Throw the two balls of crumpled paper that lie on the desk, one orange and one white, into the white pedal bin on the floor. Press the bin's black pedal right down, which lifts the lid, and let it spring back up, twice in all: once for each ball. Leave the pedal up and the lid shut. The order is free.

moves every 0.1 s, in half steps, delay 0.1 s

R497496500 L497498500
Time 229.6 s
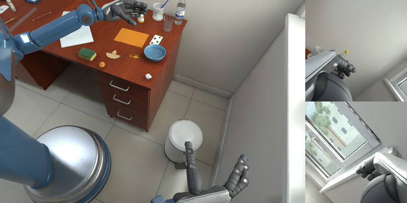C557 R552636293534514593594486468136t521485675i530648677m506649678r482650673l460647646e408624191 L489640479593511466466499406136t521515675i530352677m506351678r482350673l460353646e321666436

hold
Li501500500m501500500r500515502l500503502
Li503500500m502500500r501559491l502532509
Li503500500m503500500r502584458l508576494
Lr503570425l510586454
Lr502532436l507553436
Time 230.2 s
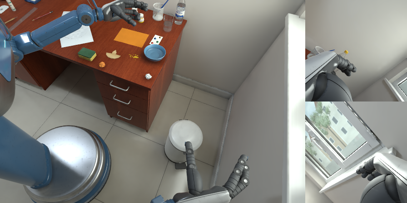C557 R552635293534514593594487468136t521485675i530648677m506649678r482650673l460647646e408624191 L489640479593511466466499406136t521515675i533352677m508351678r484427646l466413650e321666436

Lr501506466l501515450
Li501500500r501500491l500498478
Li501502501r501499496l501498492
L484504501503502502500t500496501i500507501m500504500
L462510496507506508500t500493502i500510501m500507500
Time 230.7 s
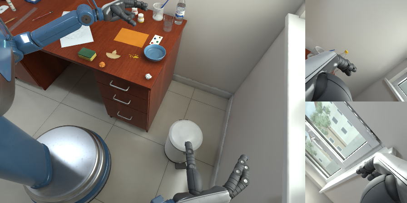C557 R552635293534514593594487468136t521485675i530648677m506649678r482650673l460647646e408624191 L489640479593511466465499406136t521516675i534353677m509351678r486443594l470444586e321666436

L435518493512510514500t500491501i500511500m500510500
L416522488517514518500t500490500i500509499m500510500
L405526485518516519500t500489500i500510500m500511500
L404526484520516520500t500490500i500510500m500511500
L407528484520516520500t500490500i500510500m500511500
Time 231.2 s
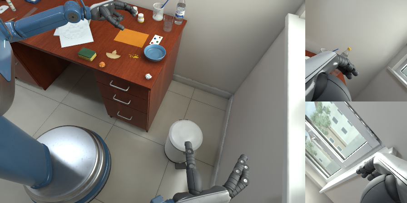C557 R552635293534514593594486468136t521485675i530648677m506649678r482650673l460647646e408623191 L470647476587528460457505410110t522500677i533371678m509367678r486443594l470444585e301656446

L407528484520518520500t500489500i500510500m500511500e401394573
L407530484519518522500t500489500i500510500m500511500e407386572
L405528482519518522500t500490500i500511500m500511500e416384564
L406530481520516520500t500490500i500505500m500510500e424390550
R497498500 L408530482518516519500t500492500i500504500m500505500e431394538
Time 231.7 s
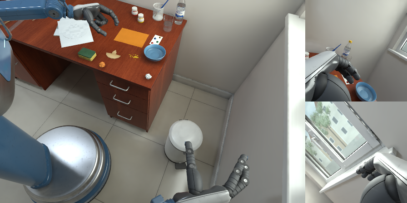C557 R552635293534514593594486468136t521485675i530648677m506649678r482650673l460647646e409623191 L446655471574551456444510418077t522484677i533387678m509385678r486443594l470444585e276632460

L409536480517514518500t500497500i500502500m500504500e438398528
L410540479515516519500t500497500e447402523
L418544475517516521500i500502500m500503500l500500499e460414522
L433546476519518522500t500491499i500505500m500505499r499500496l500500496
L453550476522518524500t500499500i500501500m501500500r499500500l500501500
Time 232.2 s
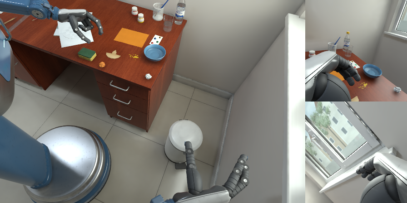C557 R552635293534514593594486468136t521485675i530648677m506649678r482650673l460647646e409624191 L424666465559569457433511427065t522477677i533391678m509391678r486443594l470444585e260608464

L474550475522518524500i500499500m500498500r500500501l500500501
L494554475520516523500
L511558476518514519500t500502500m500499500
L520554477515512517500
L519544479512510514500
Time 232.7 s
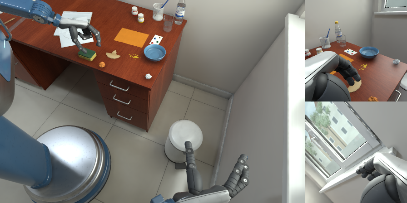C557 R552635293534514593594487468136t521485675i530648677m506649678r482650673l460647646e409624191 L420681459538585463422509438065t521477677i533391678m509390678r486443594l469444585e264606471

L510528487508506509500
L502512494
L498502499
hold
hold
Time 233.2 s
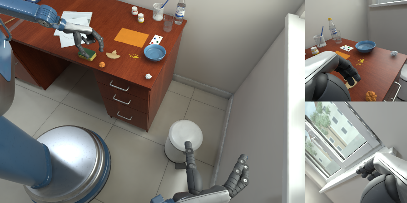C557 R552635293534514593594486468136t521485675i530648677m506649678r482650673l460647646e409624191 L422687457532588466419507442065t521477677i533391678m509390678r486443594l469444585e270611473

L508516493
L518534483
L525552474
L526554472e528560474
L521550476
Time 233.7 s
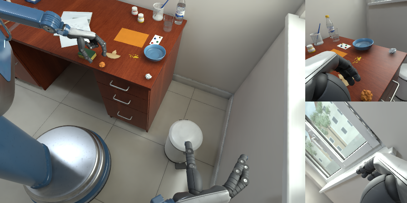C557 R552635293534514593594487468136t521485675i530648677m506649678r482650673l460647646e409624191 L427695453532588466419507442065t521477677i533391678m509390678r486443594l469444585e273619471

L513540483
L507528488
L503518492
L502508497
hold
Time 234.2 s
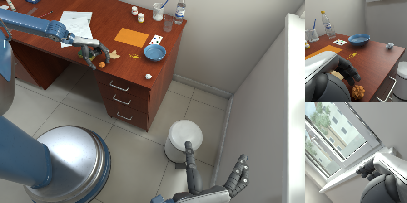C557 R552635293534514593594486468136t521485675i530648677m506649678r482650673l460647646e409624191 L430703449532588466419507442065t521477677i533391678m509390678r486443594l469444585e277628466

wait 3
L497498500
L496498502
hold
L497498500
hold
hold
L497506500
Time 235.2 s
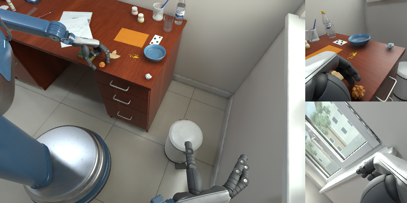C557 R552635293534514593594487468136t521485675i530648677m506649678r482650673l460647646e409624191 L430703449532588466419507442065t521477677i533391678m509390678r486443594l469444585e277628465

L497510500
L497510500
hold
hold
Lm499499501
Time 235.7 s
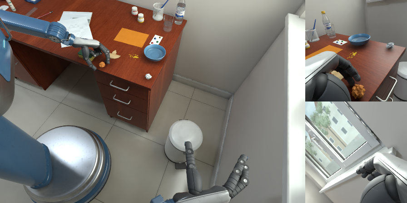C557 R552635293534514593594487468136t521485675i530648677m506649678r482650673l460647646e409624191 L430704449533588466419508442065t521477677i533391678m509391677r486443594l469444585e277629465

hold
L497500500t500496500i500503500m499502501
L499494502t500492500i500507500m500506501
L499490502t500490500i500510500m500509501
Lt500489500i500511500m500511500
Lt500490500i500511500m500511500
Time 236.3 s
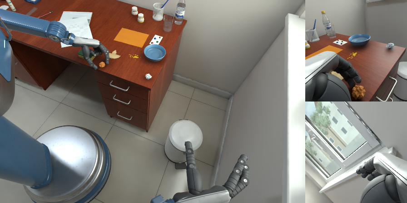C557 R552636293534514593594487468136t521485675i530648677m506649678r482650673l460647646e409624191 L430703449533588466419507442049t521469677i533399678m509398678r486443594l469444585e277628465

L498498499t500490500i500511500m500511500
Lt500490500i500505500m500511500
Lt500502500i500505500m500500499
Lt500497498i500501499m500503498
Rt507504501i500504499m500501500 Lt500495498i500501499r500500497l501500497
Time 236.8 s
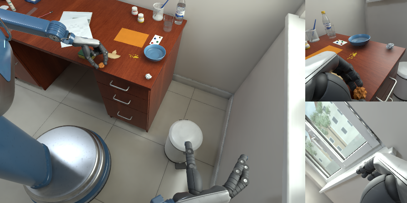C557 R552635293534514593594487468136t521485675i530648677m506649678r482650673l460647646e409624191 L430703449532588466419507442032t522462677i534411678m509407679r486443594l469444585e277628465

Rt548533502i502518492m500512499r500505499 Lr500500496
Rt580576484i505539478m500532493r498519494l497506496 Li500502500r500500496l501500496
Rt574612455i507547467m500552479r496536483l492511493 Lr500499496l500499497
Rt520622434i506537469m501546476r494539477l487520484 Ll500499497
Rt479588447m501528481r496527482l487522480
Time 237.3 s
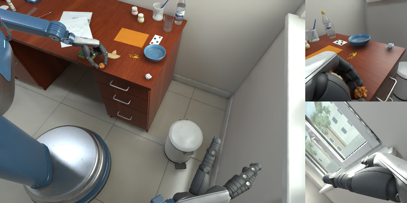C557 R552635293534514593594487468092t612579647i536691652m505694665r479678661l455654642e408624191 L430703449532588466419507442029t522460676i534410678m509409678r486442588l470443580e277628465

Rm501516486r497514488l492514486
Rt486511495i501500500m500506494 Lr499499499
Rt494496508i502496503m500470520r500488509l499500499
Rt489485519i503479517m500386525r504423527l503467519
Rt477477522i503468522m501349470r509365490l515408512
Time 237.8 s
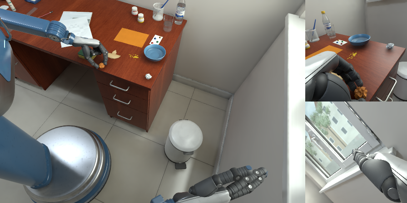C557 R552635293534514593594487468033t582640614i538693650m506694664r476690653l445667630e409624191 L430703449532588466419507442029t522460676i534410678m509409678r486441587l470443579e277628465

Rt469475517i503475516m501388418r509377431l523388464
Rt474486507i502486506r505439414l516426433
Rt486495499i501496501r502490447l510478442
Rt496497499i500498500m500500491l503501476
Rt500499498i500501499r500500496l502501493
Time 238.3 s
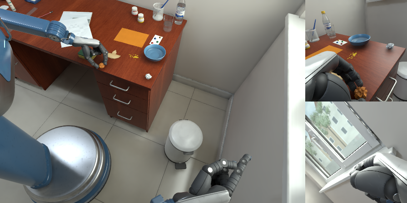C557 R552635293534514593594487468000t547615633i541654675m507557593r486553585l468553582e408624191 L430703449532588466419507442029t522459676i534410678m509409678r486441587l469443579e277628465

R498506503497500500500t500499499i500503498l501500497 L500488500
R500520507494500501500t500498500r500501499 L502466497
R503538512492500504500i500505497l500500499 L508438493
R505552516489500504500i501505497 L513418490
R505562519485498506500i501506497 L528410484498500499500i499503499m500501500r500500499l501500499e527494531
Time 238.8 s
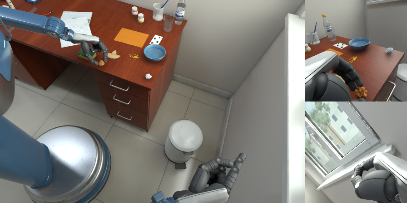C557 R553641295534518592594487468000t547611634i540650676m507557591r486554583l469553577e409626193 L431695448533588466419507442028t522459676i534410678m509409678r486441587l469443579e277627467

R505564519485498506500 L546410473e549518528
R505562519485500506500 L565418462498500499500e573544521
R505566519485500506500 L578426454e594564509
R505562519485500506500i501506497 L583434451e609570503
R504560518484500505500i501506497 L585440449498500499500e618572495
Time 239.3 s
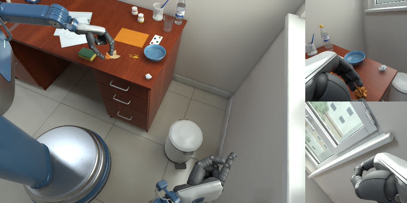C557 R554659300531531590595487471000t547611634i540650676m507557591r486554583l469553577e411632198 L447674440533588465420507441028t522459676i533411678m509409678r486442586l470443578e290634472

R503562520484500505500i501506497 L585444449
R504560518485500506500i501506497 L587446449
R505562519485498506500i501506497 L590446448498500499500
R505562519485498506500 L591446447
R505564519484500505500 L591446447500500497500
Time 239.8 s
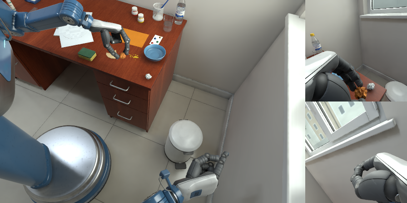C557 R556676304528544585596488474000t547611634i540650676m507557591r486554583l469553577e414639205 L470661428533587465420507441028t522459676i533411678m509409678r486442586l470443578e322651468

R504564521484500505500 L591446447498500496500
R504562521484500505500 L590446448
R504560521485500506500 L590446448
R504564521485500506500 L590446446498498499500e637502459
R507562520485500506500 L591446447
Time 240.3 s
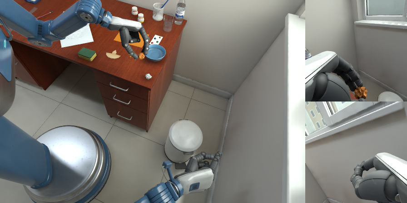C557 R557693309525556579597490477000t547611634i540650676m507557591r486554583l469553577e416646214 L494648414534587464420507441028t522459676i533411678m509409678r486442586l470443578e358659459

R506564522484500505500 L590446448
R506562522484500505500 L590446448
R503564522484500505500 L589446447498500496500
R506560522485500506500 L590444448e612460473
R504564521485500506500 L590446448e610442499
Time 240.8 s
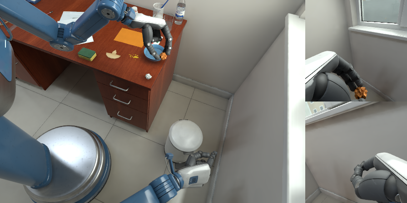C557 R559711314521567571597491479000t547611634i540650676m507557591r486554583l469553577e419653224 L518635401535586464420507441028t522459676i533411678m509409678r486442586l470443578e391656448

R507560520484500505500 L591444451498498496500e611420523
R503564522484498505500 L590446448e608406533
R506562522484500505500 L589446450e606394533
R506564522485500506500 L591444451e596408503
R504564524485500506500 L591444451497498498500e586430468
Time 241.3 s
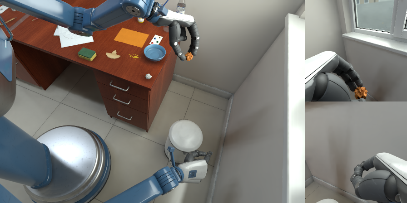C557 R561728319517577562598494481000t547611634i540650676m507557591r486554583l469553577e423658235 L542622387535586464420508440028t522459676i533411678m509409678r486442586l470443578e419635453

R506562522484500505500 L590446448e578444444
R504562521484500505500 L589446447
R506560522484500505500 L586448450498500496500
R504556521486500505500 L580450455
R504546518488500503500 L569458462498498496500
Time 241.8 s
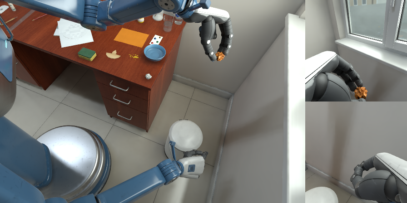C557 R562745324512585552598496483000t547611634i540650676m507557591r486554583l469553577e428662248 L566609375535586463420507440028t522459676i533411678m509409678r486442586l470443578e440618441

R501538511490500503500 L553466470e537452465
R501524508492500501500 L535478481e525460487
L515488494e510478500
R498498503 L500496503
hold
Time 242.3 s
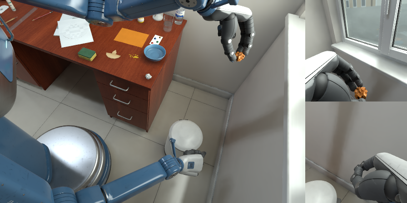C557 R563753326511588547599497483000t547611634i540650676m507557591r486554583l469553577e431663256 L577603369536585463421508439028t522459676i533411678m509409678r486442586l470443578e449607433

hold
hold
hold
hold
R499494502
hold
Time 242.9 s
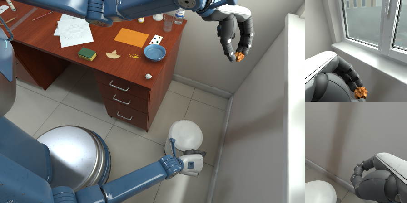C557 R563753326511588546599497483000t547611634i540650676m507557591r486554583l469553577e431663256 L576603369537585463421508439028t522459676i533411678m509409678r486442586l470443578e448607434

hold
R497496500
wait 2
L497496500e505480516
Le509458537
L498494503e511444549
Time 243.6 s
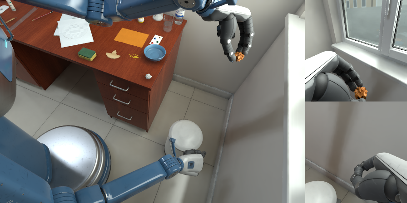C557 R563753326511588547599497483000t547611634i540650676m507557591r486554583l469553577e431663256 L576603369537585463421508439028t522459676i533411678m509409678r486442586l470443578e448607435

L496494505498500499500e509442547
Le509438545
Le509434540
Le510432536
Le508432532
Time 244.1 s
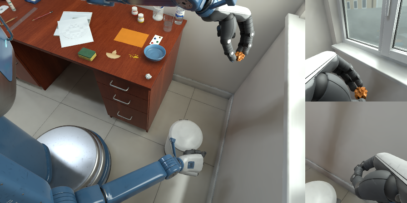C557 R563753326511588546599497483000t547611634i540650676m507557591r486554583l469553577e431663256 L577603369538585463421509439028t522459676i533411678m509409678r486442586l470443578e450592447

Le508430526
L496494502e507424523
Le507428518
Le506426515
Le504428511
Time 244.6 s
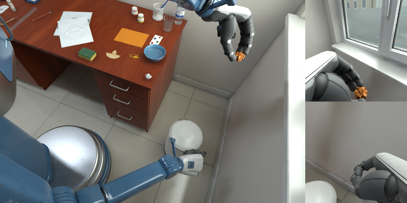C557 R563753326511588546599497483000t547611634i540650676m507557591r486554583l469553577e431663256 L576603369538585463421509439028t522459676i533411678m509409678r486442586l470443578e451574455

Le504436505
hold
hold
hold
hold
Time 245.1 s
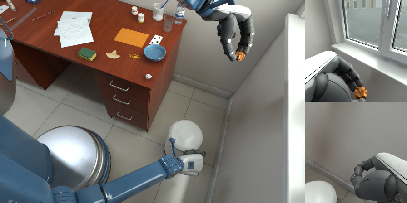C557 R563753326511588546599497483000t547611634i540650676m507557591r486554583l469553577e431663256 L576603369538585463421508439028t522459676i533411678m509409678r486442586l470443578e451562457

hold
R497498500
R497502500e506508505 L496502502e504502495
R497512500e506516505 L496512502e504512495
R499522502e508528503 L498524503e502526494
R499532502e509536505 L497534500e502540494
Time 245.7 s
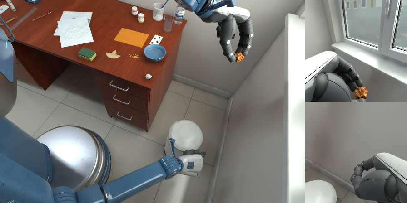C557 R562755326511588546599497483000t547611634i540650676m507557591r486554583l469553577e431665256 L576605369538585463421508439028t522459676i533411678m509409678r486442586l470443578e451563457

R499542502e509542505 L497544500e502548494
R497552500e510544507 L497550500e502554494
R498554499e511544509 L496552502e502556494
R499546502e510544507 L496546502e502554494
R499540502e508544506 L496542502e502550494
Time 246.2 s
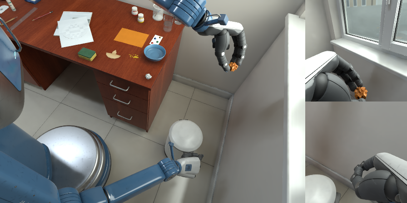C557 R563767326511588547599497483000t547611634i540650676m507557591r486554583l469553577e431675256 L576617369538585463421508439028t522459676i533411678m509409678r486442586l470443578e451574457

R497540500e506544505 L496540502e502548494
R497542500e506544505 L497542500e502548494
R499540502e508544503 L497540500e502546494
R499540502e508544503 L497542500e502548494
R499542502e508544503 L496542502e502550494
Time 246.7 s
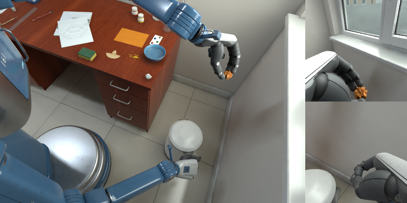C557 R562778326511588547599497483000t547611634i540650676m507557591r486554583l469553577e431686257 L576628369538585463421508439028t522459676i533411678m509409678r486442586l470443578e451585457

R497544500e508544506 L496544502e502550494
R497540500e506542505 L498540503e502546494
R498536499e506542505 L497538500e502544494
R500536500e508542503 L497538500e502546494
R499542502e509544505 L497542500e502548494
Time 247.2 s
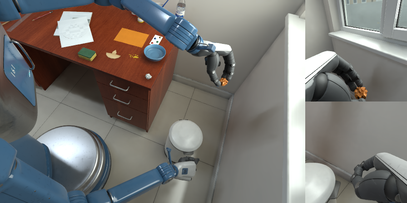C557 R562789326511588546599497483000t547611634i540650676m507557591r486554583l469553577e431697257 L576639369538585463421508439028t522459676i533411678m509409678r486442586l470443578e451597457

R499542502e508544503 L498542503e502548494
R497544500e506544505 L496544502e502550494
R497540500e506542505 L497540500e502548494
R499538502e506542505 L497540500e502546494
R499536502e508542503 L497536500e502544494
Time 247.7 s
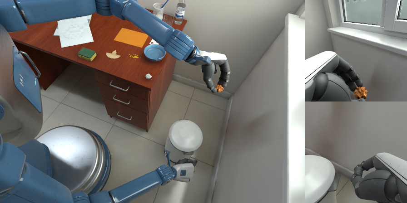C557 R562801326511588547599497483000t547611634i540650676m507557591r486554583l469553577e432709257 L576651369538585463421508439028t522459676i533411678m509409678r486442586l470443578e451608457

R500534500e506542502 L496534502e502544497
R498526499e503540500 L497526500e504538495
R499514502e504528501 L497516500e504524495
Re506510502 L497504500e502512494
hold
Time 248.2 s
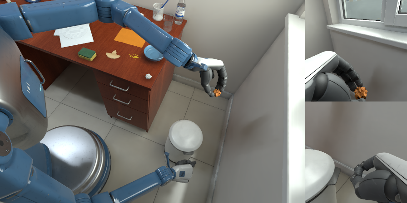C557 R562808327511588547599497483000t547611634i540650676m507557591r486554583l469553577e431719256 L577658369538585463421508439028t522459676i533411678m509409678r486442586l470443578e451617457

R498498499
hold
hold
hold
R498500499 L496500502
R497508500e506512505 L496508502e501514496
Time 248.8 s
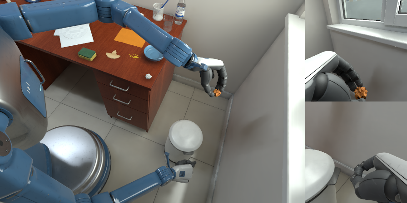C557 R562808326511588547599497483000t547611634i540650676m507557591r486554583l469553577e431719256 L576658369538585463421508439028t522459676i533411678m509409678r486442586l470443578e451617457

R499520502e506524505 L496520502e501526496
R499532502e506536505 L499534502e502540494
R500540500e508540506 L499540502t501497500e502546494
R498550499e510542507 L497550500e502554494
R499550502e510542507 L497550500e501552496
